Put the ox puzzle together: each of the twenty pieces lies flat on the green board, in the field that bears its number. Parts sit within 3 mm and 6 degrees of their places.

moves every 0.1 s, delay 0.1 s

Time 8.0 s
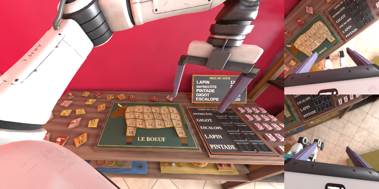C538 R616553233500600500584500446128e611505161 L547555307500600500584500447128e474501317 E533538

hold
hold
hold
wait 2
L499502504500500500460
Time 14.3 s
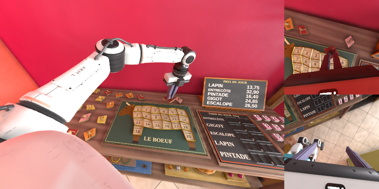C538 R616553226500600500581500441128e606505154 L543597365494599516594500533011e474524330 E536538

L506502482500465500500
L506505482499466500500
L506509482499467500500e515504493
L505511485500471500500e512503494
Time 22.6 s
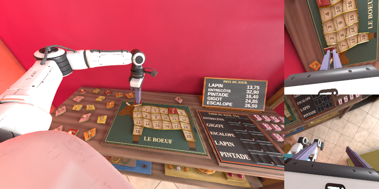C538 R616553226500600500581500441128e606505154 L493602360499600501476501403011e424530332 E536538

L499508494500511500500
hold
L500501499500501500500
hold
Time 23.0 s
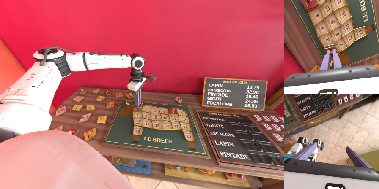C538 R616553226500600500581500441128e606505154 L493605358500600501462500407011e423531332 E536538

hold
L500505500
L500511500
L501512500
L501510500
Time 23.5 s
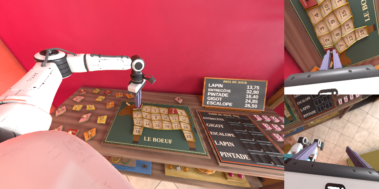C538 R616553226500600500581500441128e606505154 L493608357499600500462500407011e423532332 E536538

L500507500
L500505500
L500503500
L500502500500500500517
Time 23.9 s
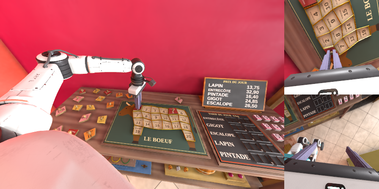C538 R616553226500600500581500441128e606505154 L493610357500600501462500407011e423533332 E536538

hold
hold
hold
hold
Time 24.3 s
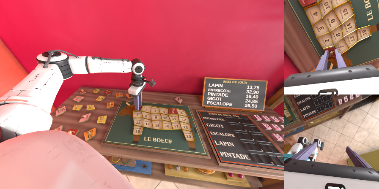C538 R616553226500600500581500441128e606505154 L493611357500600501462500407029e423533332 E536538

hold
L500495500
L501490500500499500500
L508485502500496499500
L516483505499492498500
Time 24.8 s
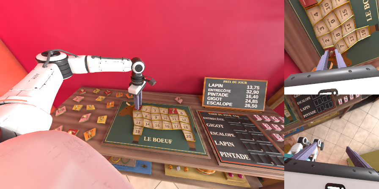C538 R616553226500600500581500441128e606505154 L493609357500600501463500407028e423533332 E536538

L525485508499486497500
L534489511499481495500
L542494514499477494500e531496506
L546499515499475494500e534497505
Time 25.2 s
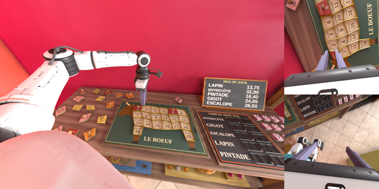C538 R616553226500600500581500441128e606505154 L504602361504600500482500402028e431531334 E536538

L548500515501474493500e533500504
L548500515502474493500e532501502
L548500515502474493500e533501500
L548500515502474493500e536502499
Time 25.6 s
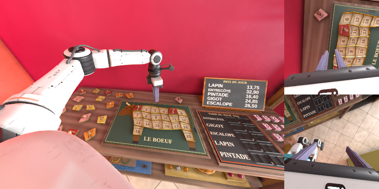C538 R616553226500600500581500441128e606505154 L522602366512599502516500401028e446530336 E536538

L547502516503474493500e537502497
L547503516504474494500
L547505516505474494500
L547507515506475494500
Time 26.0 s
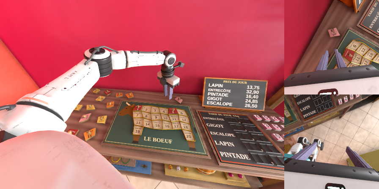C538 R616553226500600500581500441128e606505154 L542602373519597511553500415028e464531335 E536538

L540508513505478496500
L533507511504482497500
L522506508504488498500
L513504505503493498500
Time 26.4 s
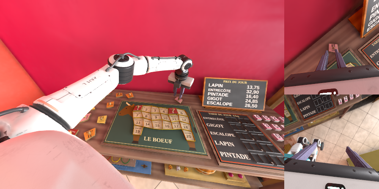C538 R616553226500600500581500441128e606505154 L563605379519595525581500441028e483535328 E536538

hold
hold
L500500501
hold
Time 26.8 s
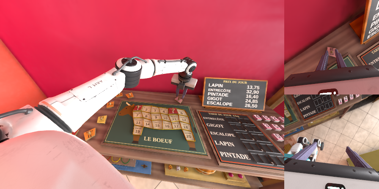C538 R616553226500600500581500441128e606505154 L566607381519594529584500446028e487537326 E536538

hold
L500505501
L501510503500499500500
L501512502
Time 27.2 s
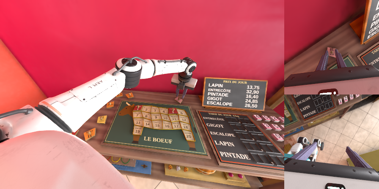C538 R616553226500600500581500441128e606505154 L566607381519594529584500446028e488537326 E536538

L501512501
L500509500
L500505500
L500502500
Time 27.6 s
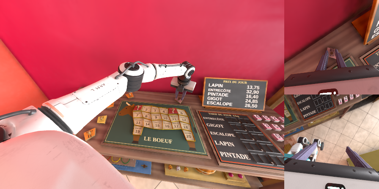C538 R616553226500600500581500441128e606505154 L566612382518594529585500447028e489540325 E536538

hold
hold
L500500500500500500472
hold
hold
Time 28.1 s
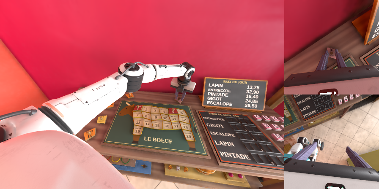C538 R616553226500600500581500441128e606505154 L566613382518594529585500447028e489540325 E536538

hold
hold
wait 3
L500494500
L500487499500501500500
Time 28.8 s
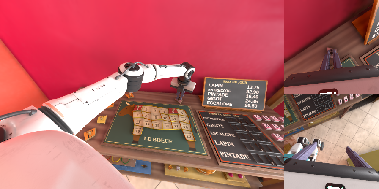C538 R616553226500600500581500441128e606505154 L566613382518594529585500447012e489540325 E536538

L499479496500504500500e494484504
L499474493500509500500
L497473488500516501500
L497476481500523500500
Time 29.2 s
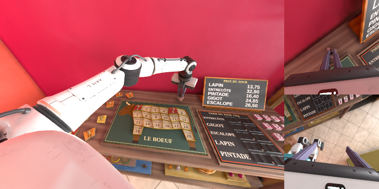C538 R616552226500600500581500441128e606505154 L566604380520594528581500441012e486534326 E536538

L497485476499530500500
L496493472499535500500
L495498470499538501500
L495499469499538501500e484503506
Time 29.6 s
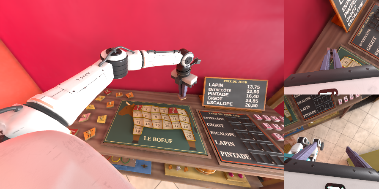C538 R616552226500600500581500441128e606505154 L565597370530594517549500413012e475531331 E536538

L496500469499538500500e488502504
L496500470500538500500
L495501470500538500500
L496501470499538500500
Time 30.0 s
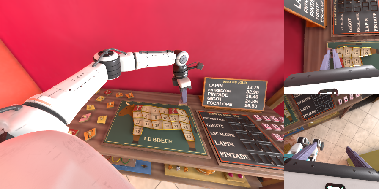C538 R616553226500600500581500441128e606505154 L563597357534594498493500400012e469533333 E536538

L496501470499538500500
L496500470500538500500
L495500469500538500500e515502496
L495502470500538500500e516499494
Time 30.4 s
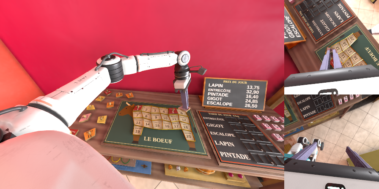C538 R616553226500600500581500441128e606505154 L561597344527594479440500420012e472537333 E536538

L495506470500538500500
L496508471500536500500
L496509474500532500500
L497511480500526500500
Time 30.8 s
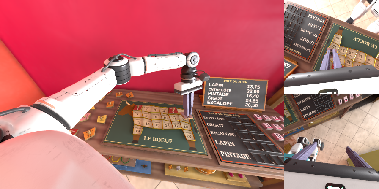C538 R616552226500600500581500441128e606505154 L559598330512594468407500464012e479537330 E536538

L498509487500518500500
L499506492500510500500
L499503496500504500500
hold
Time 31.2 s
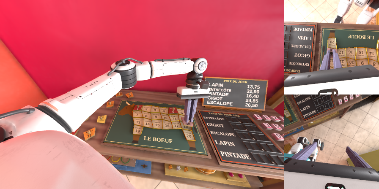C538 R616552226500600500581500441128e606505154 L558602324503594466400500491012e484539328 E536538

hold
hold
L501506501
L501512502
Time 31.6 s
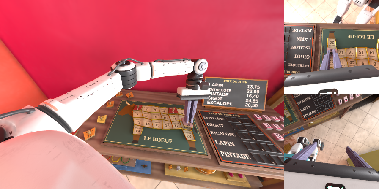C538 R616552226500600500581500441128e606505154 L558602324502594466400500493012e484539328 E536538

L501513502
L500510501
L500508500
L500506500
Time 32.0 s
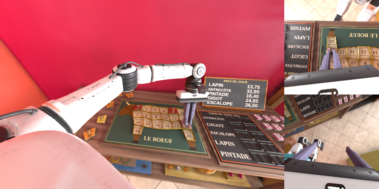C538 R616552226500600500581500441128e606505154 L558608324502594466400500493012e484542328 E536538

hold
L500501500500500500517e501495500
Le501495500
hold
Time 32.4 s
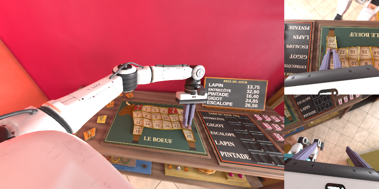C538 R616552226500600500581500442128e606505154 L558609324502594466400499493012e484543328 E536538

hold
hold
hold
L500496500
L498492500
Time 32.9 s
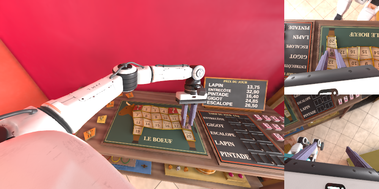C538 R616552226500600500581500441128e606505154 L558609324502594466400499493029e484542328 E536538

L491487501501500500500
L482484502502500500500
L471485504503500500500
L461490504503500501500
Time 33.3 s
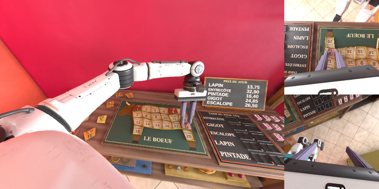C538 R616552226500600500581500441128e606505154 L555605325502594467400500493029e479539330 E536538

L453495505503500501500
L448498506504500501500
L446499506504500501500e445493507
L446500506504500501500
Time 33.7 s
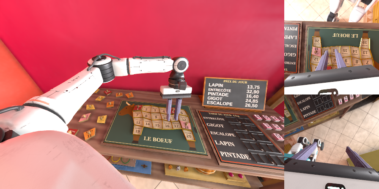C538 R616552226500600500581500441128e606505154 L535601327502596473400500493029e459537336 E536538

L446500506504500501500
L446501506504500501500
L446500507504500501500
L446500506504500501500
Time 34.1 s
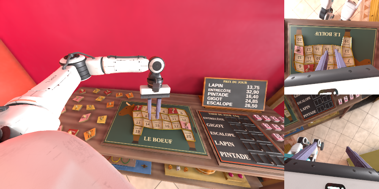C538 R616553226500600500581500441128e606505154 L511602329502598480400500492029e435536335 E536538

L447500506504500501500
L447500506504500501500e453500480
L446500506504500501500e452498475
L446500506504500501500
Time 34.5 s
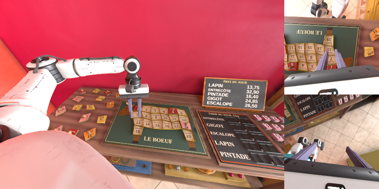C538 R616553226500600500581500441128e606505154 L488602332501599487400500492029e413537328 E536538

L446501506504500501500
L447504506504500501500
L447507506505500501500
L448508506505500501500
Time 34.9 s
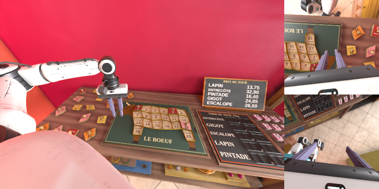C538 R616553226500600500581500441128e606505154 L464603334501600493400501492029e393539314 E536538

L455508505504500501500
L464509504503500501500
L476507503
L485505502501500501500
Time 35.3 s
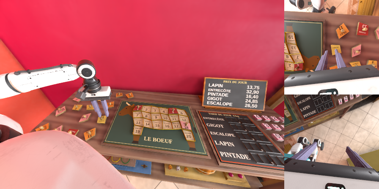C538 R616553226500600500581500441128e606505154 L445606337501600499400501492029e380541297 E536538

hold
L498501500
hold
hold
L500505500
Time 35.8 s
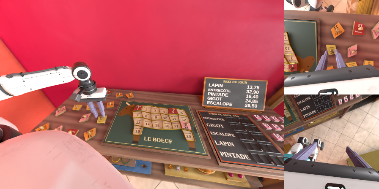C538 R616553226500600500581500441128e606505154 L441608337500600500400500492029e379541294 E536538

L500510499
L500512499
L500512499
L500509500
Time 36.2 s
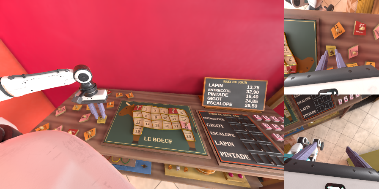C538 R616553226500600500581500441128e606505154 L441611337500600500400500492029e379541294 E536538

L500505500
hold
hold
L500500500500500500472
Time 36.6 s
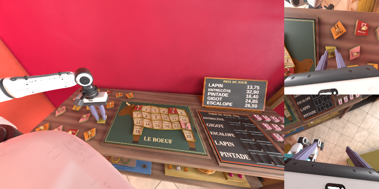C538 R616553226500600500581500441128e606505154 L441614337500600500400500492029e379540294 E536538

hold
hold
hold
hold
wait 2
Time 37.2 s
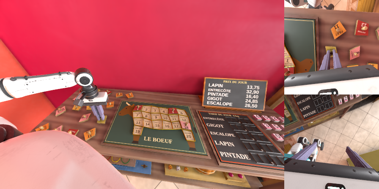C538 R616553226500600500581500441128e606505154 L441614337500600500400500492012e379540294 E536538

hold
L500494500
L501486500500499500500
L505478500500496500500
L509473499500492500500
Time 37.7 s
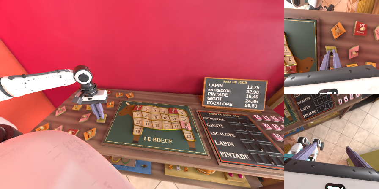C538 R616553226500600500581500441128e606505154 L441610337500600500400500490011e379540294 E536538

L517472498500485500500
L525475497500478500500
L533483497499471500500
L537492497499466500500
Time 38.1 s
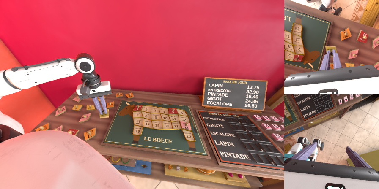C538 R616553226500600500581500441128e606505154 L450598336500600501406500465011e382540300 E536538

L539498496500464500500
L540500495500464500500
L540500495500464500500e530494528
L540500496500463500500e531490526
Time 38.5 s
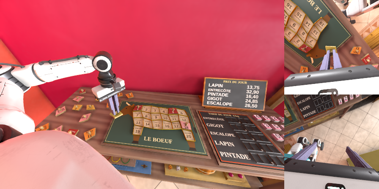C538 R616553226500600500581500441128e606505154 L465597334499600500432499426011e393539314 E536538

L539500496501463500500e533492525
L539500496500464499500
L540500496500464499500
L540500496500463500500
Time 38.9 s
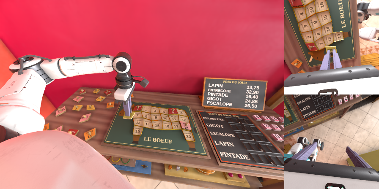C538 R616553226500600500581500441128e606505154 L484598332499600500487500401011e408536325 E536538

L539500495500463500500
L539500495500464499500e538495513
L539500496501464499500e537492510
L540500496501464499500
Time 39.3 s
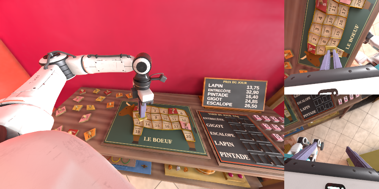C538 R616553226500600500581500441128e606505154 L499598330499600499534500406011e425535333 E536538

L540501496500464500500
L540502496500464500500
L539506496500464499500
L537509496501465499500
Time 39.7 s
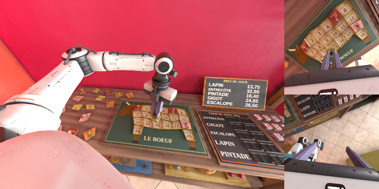C538 R616552226500600500581500441128e606505154 L519597329499600499582501443011e443531336 E536538

L532512496501469499500
L527513497500475499500
L518510498500483499500e516502499
L510507499500491500500e509499499
